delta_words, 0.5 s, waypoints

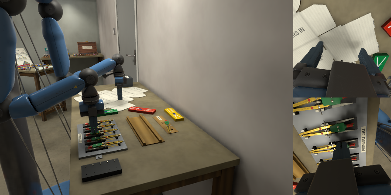R -231 394 778, 0 100 0, -95 0 -32, 3. L -174 383 1216, 0 100 0, 13 0 -99, 94. Base. Camera 441, 0 31 95, 100 2 0

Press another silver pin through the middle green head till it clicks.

R down 9 tipaway 0 close 3 L right 0 B500500500
